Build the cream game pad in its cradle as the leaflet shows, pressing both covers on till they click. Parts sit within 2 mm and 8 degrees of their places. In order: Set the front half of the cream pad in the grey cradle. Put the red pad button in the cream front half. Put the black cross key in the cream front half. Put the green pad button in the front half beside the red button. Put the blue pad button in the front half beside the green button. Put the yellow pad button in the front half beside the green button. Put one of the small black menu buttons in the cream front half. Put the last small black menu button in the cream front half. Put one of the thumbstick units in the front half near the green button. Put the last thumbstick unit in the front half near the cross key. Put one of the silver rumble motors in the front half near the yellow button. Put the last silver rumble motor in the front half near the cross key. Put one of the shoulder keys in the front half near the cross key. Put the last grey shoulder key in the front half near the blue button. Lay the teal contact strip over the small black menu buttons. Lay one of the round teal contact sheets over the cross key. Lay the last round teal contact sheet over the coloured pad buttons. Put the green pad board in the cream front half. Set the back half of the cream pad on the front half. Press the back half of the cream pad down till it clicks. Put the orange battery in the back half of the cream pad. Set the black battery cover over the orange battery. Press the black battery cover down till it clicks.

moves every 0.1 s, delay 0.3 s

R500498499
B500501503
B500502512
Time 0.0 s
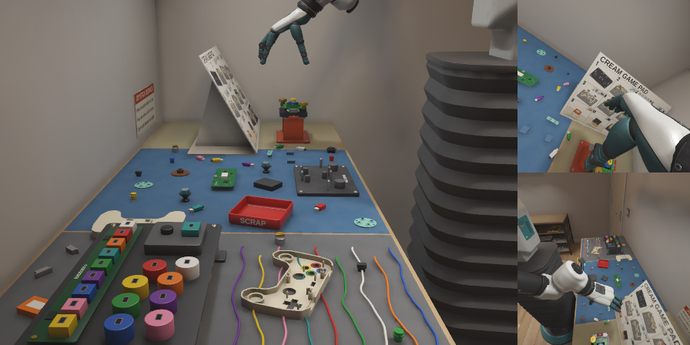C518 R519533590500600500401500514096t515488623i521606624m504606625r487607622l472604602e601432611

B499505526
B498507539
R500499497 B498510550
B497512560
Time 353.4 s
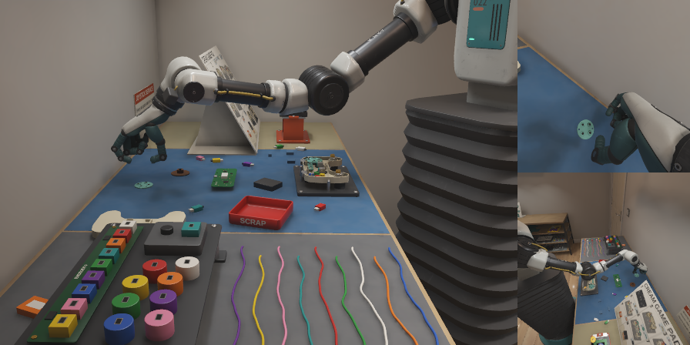C518 R435584513499600500400499497025t517519607i516575608m506543574r490540566l479539559e539543528

R502510497i500501500
Rt500499500
R501501499
hold
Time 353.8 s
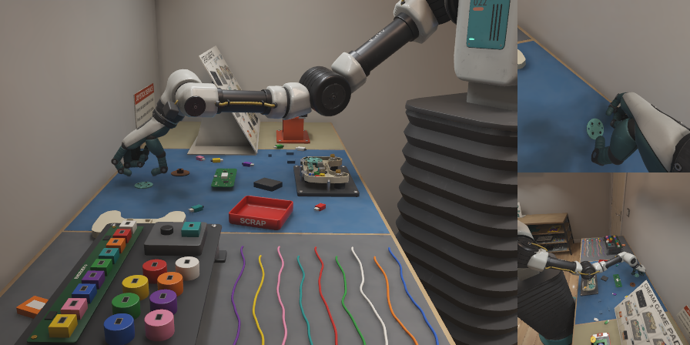C518 R436591510500600500400500497027t516518607i516577608m506543574r490540566l479539559e539544526

hold
hold
R503502500
R505506499500499500500
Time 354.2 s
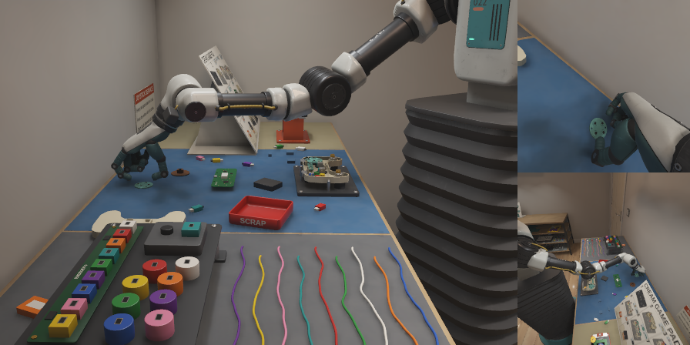C518 R436592510500600500400500497028t516517607i516577608m506543574r490540566l479539559e539544525

R505507499
R503504499
R501502500
R501501500
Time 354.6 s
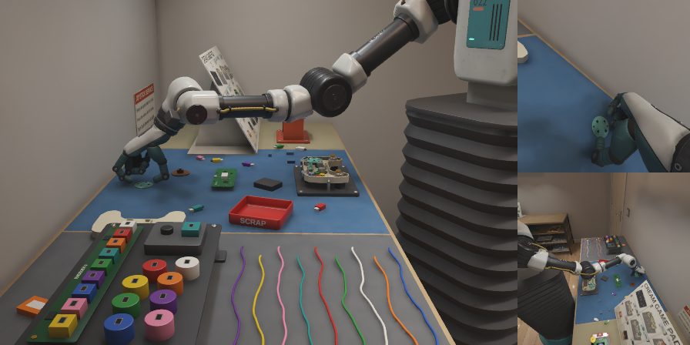C518 R437595510500600500400500496028t516517607i516577608m506543574r490540566l479539559e540544526

hold
hold
hold
Rt501506500i501495501
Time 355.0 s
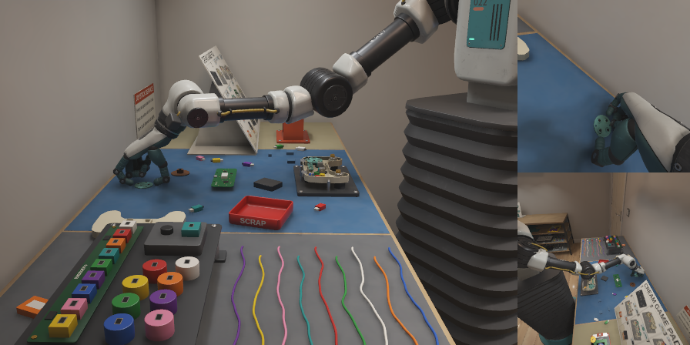C518 R437596510500600500400500496028t516517607i516576607m506543574r490540566l479539559e540544525

hold
Ri500495500
Ri500495500
Rt499498499i500498499
Rt499499499m500500498r500501498l500501498
Rm500500497r500500497
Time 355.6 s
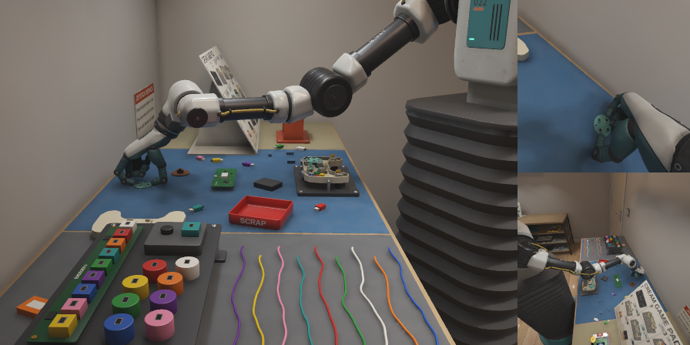C518 R436596509500600500400500496021t517522607i517572608m506543574r490540566l479539559e540544525

Rt500503499i500498500m500500497l500500498
R502497499m500500497r500500497l500500498
R502495499
R501492499t500502500m500500498l500501498
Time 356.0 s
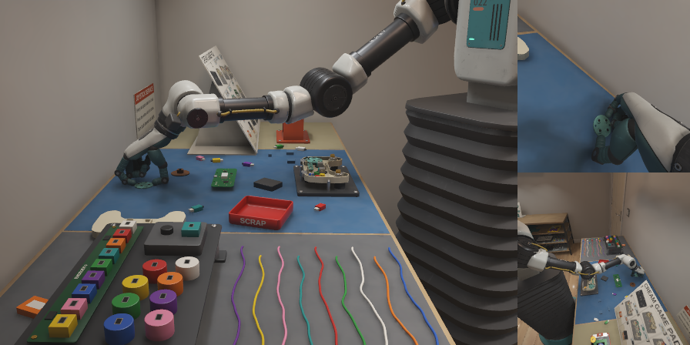C518 R436596510500600500400500496022t516520606i517571607m506544572r490540564l479540558e540544525

R501487500r500501499
R501485500
R502487500
R502490500
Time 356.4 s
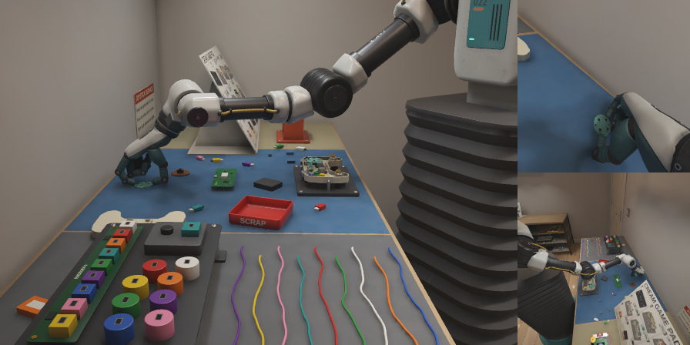C518 R437595509500600500400500496021t516522606i517572608m506544569r490540562l479540556e540545525

R501492500
hold
hold
hold
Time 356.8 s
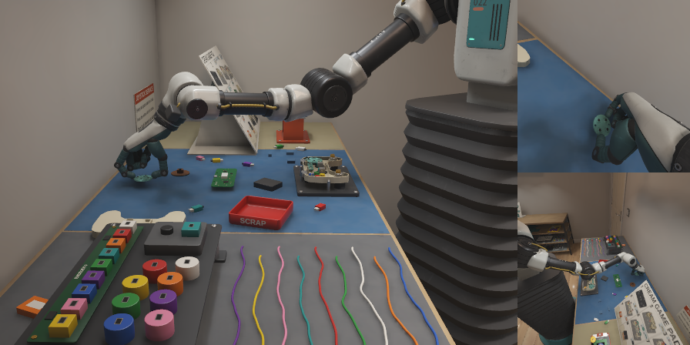C518 R437591509500600500400500496021t516521607i517571608m506544568r490541561l479540555e540545526

R507488500500498500500
R514479499500496500500
R528477498500490500500
R540483497500485500500
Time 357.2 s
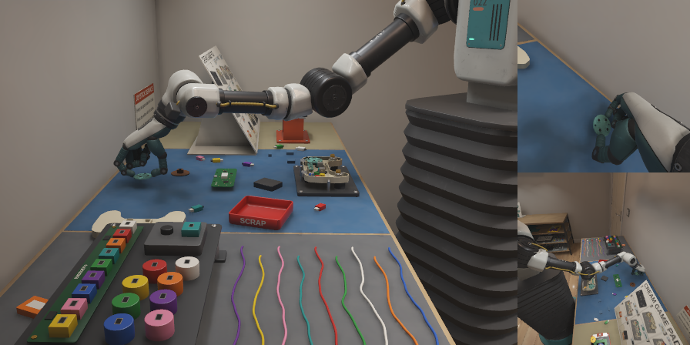C518 R437590509500600500400500496021t516521607i517571608m506544568r490541561l479540555e540544526

R551489497500479500500
R556493497500474500500
R559496497500469499500
R559497497500467499500
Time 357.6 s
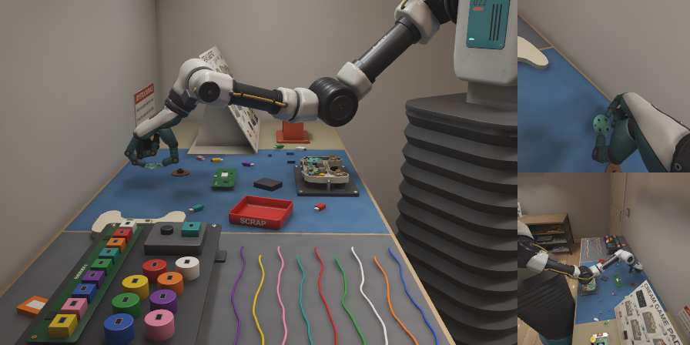C518 R445584509500600500401500485021t516521607i517571608m506544568r490541561l479540555e546552531

R559497496500465499500
R557497496500465499500
R555497496499465499500
R555498496499465499500
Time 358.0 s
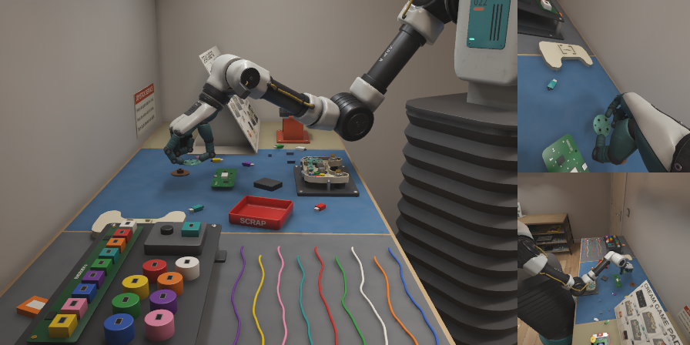C518 R467582508499600500414499450021t516521607i517571608m506544568r490541561l479540555e558563543

R555498497499465499500
R556497497500465499500
R558497496500466499500
R560497495500467499500
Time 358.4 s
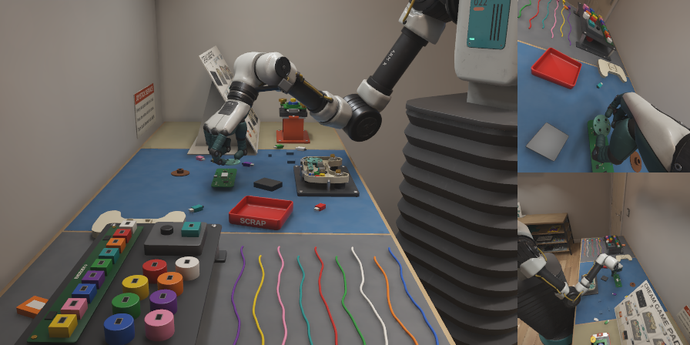C518 R488581506499600500445500416021t516521607i517571608m506544568r490541561l479540555e566565558

R559498496500470499500
R556498496500474499500
R548500497500480498500
R539502497500486498500
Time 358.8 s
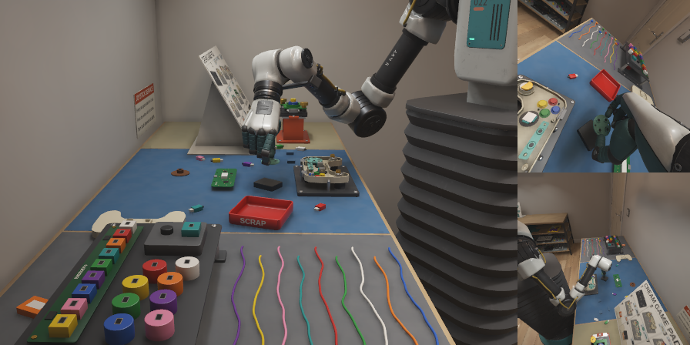C518 R507581505499600500482500402021t516521607i517571608m506544568r490541561l479540555e572565568

R526504497500492499500
R516505497
R508505498
R503503499
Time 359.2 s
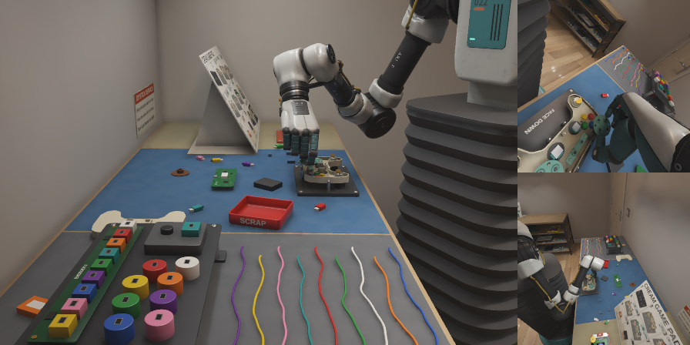C518 R529581504499600500516500401021t516521607i517571608m506544568r490541561l479540555e579567570

hold
R500499499500499500500
hold
hold
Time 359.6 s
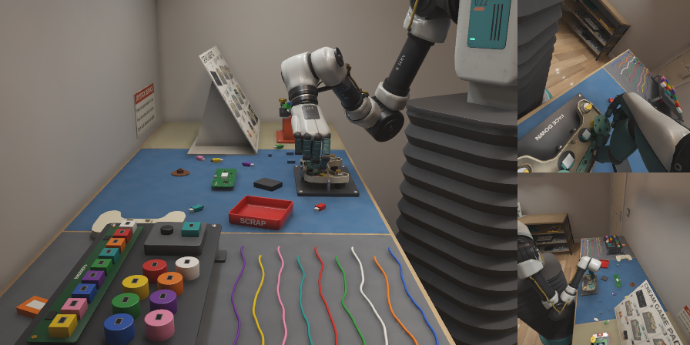C518 R533583504500600500519500402021t516521607i517571608m506544568r490541561l479540555e583569569

hold
hold
R500499499
R500500499
hold
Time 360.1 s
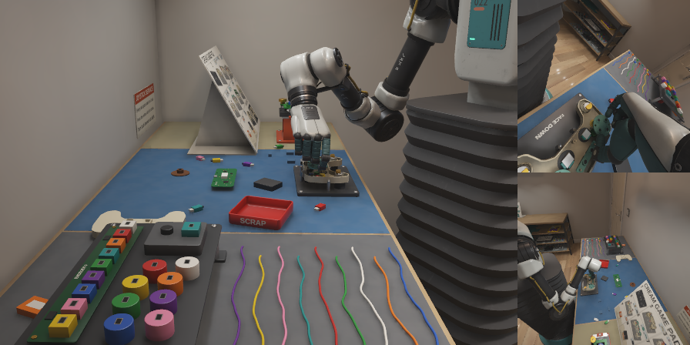C518 R533583504500600500519500402021t516521607i517571608m506544568r490541561l479540555e582569569

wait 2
R500503498
R500506498
R500506499
hold
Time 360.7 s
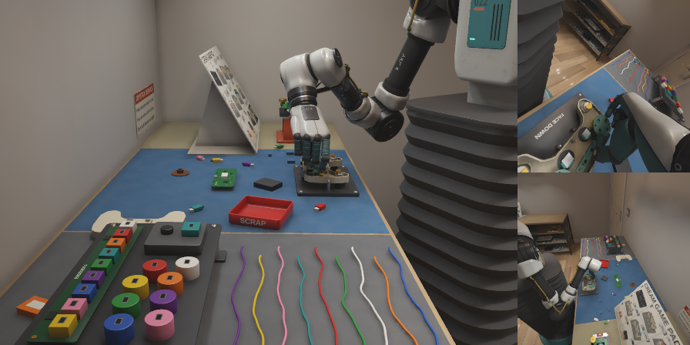C518 R533583504500600500519500402021t516521607i517571608m506544568r490541561l479540555e583569569

hold
R501499499
hold
hold
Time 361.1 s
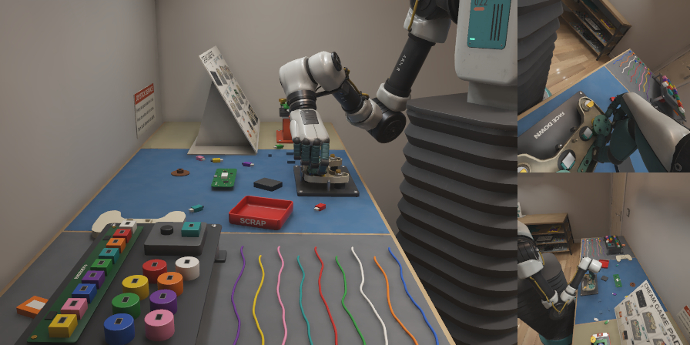C518 R532585503500600500519500402021t516521607i517571608m506544568r490541561l479540555e584569568

R500501498
R500502498
R500502498
hold
R501500500
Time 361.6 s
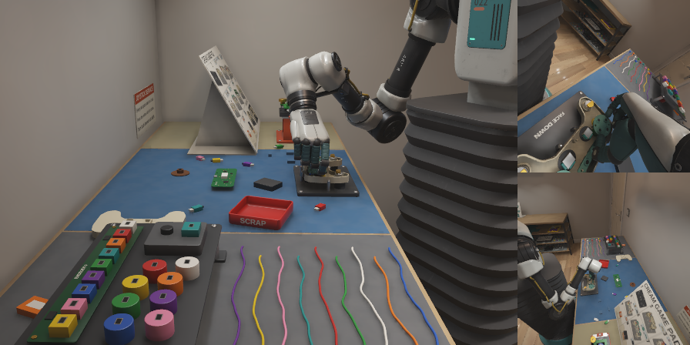C518 R533585503500600500519500402021t516521607i517571608m506544568r490541561l479540555e584570567

hold
hold
Rt501501499
hold
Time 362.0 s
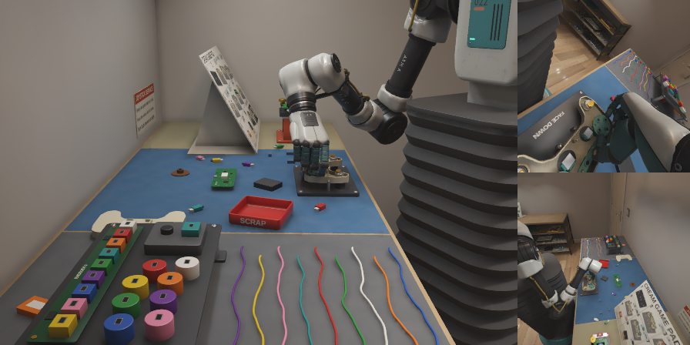C518 R532586503500600500519500402021t516521607i517571608m506544568r490541561l479540555e584570567

Rt501501500i500499500
Rt499500500i500499500
Rt500498500i500502500
Rt499497500i499503500
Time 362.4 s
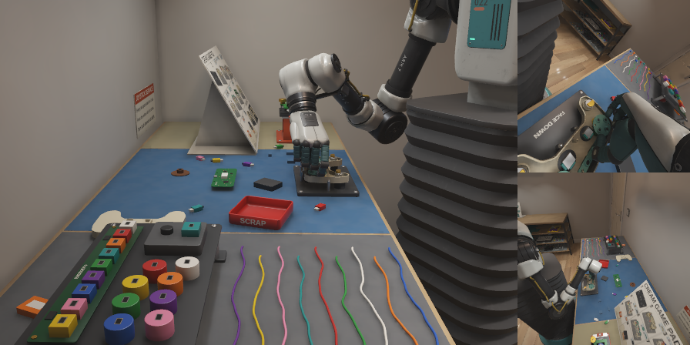C518 R532586503500600500519500402021t516522606i517571608m506544568r490541561l479540555e584570567

Ri500503500
hold
Rt500498501
hold
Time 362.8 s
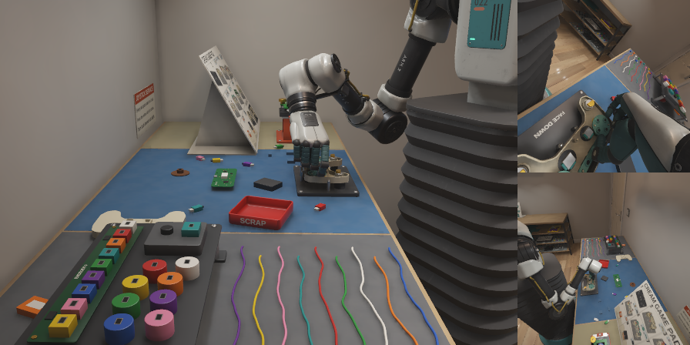C518 R532586503500600500519500402022t516521606i517572608m506544568r490541561l479540555e584570567

hold
R499487499t500497501i499501500
R495474501500501500500
R481464505500506500500t500499500m500500502r500500501l500500501
R466465511500514500500t500501499m500500503r500500502l500500502
R454475515500523500500t500502499m500500504r500499503
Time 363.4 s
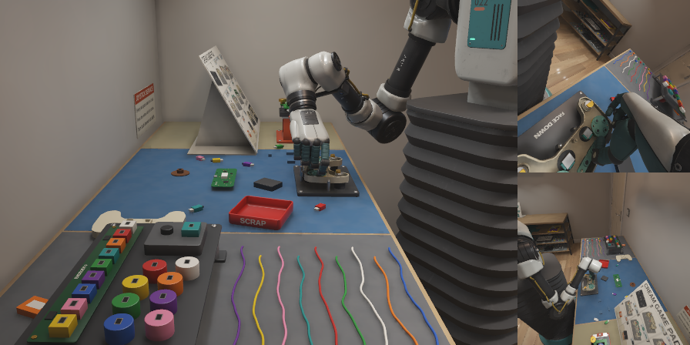C518 R532584503500600500519500402026t516518607i516575608m506544568r490541561l479540555e584570567

R449486517499530500500m500500503r500499503l500500502
R449495517499535500500m500500503l500500502
R452498516500536501500r500500502
R455499515500537501500l501499502
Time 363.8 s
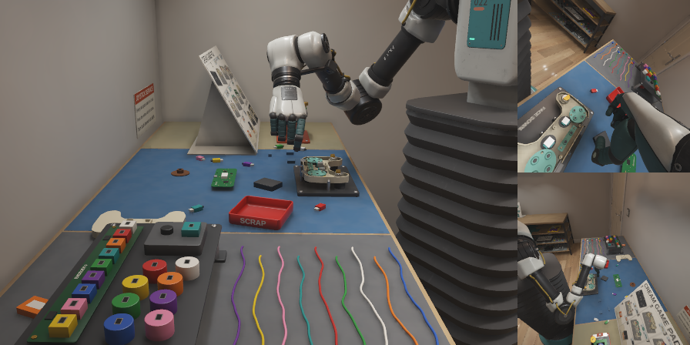C518 R519573508500600500498500400026t516519606i516575608m506543572r491540563l478540557e570559579

R458499513500536501500
R459499513501536501500
R459500513501536501500
R458500514501536500500
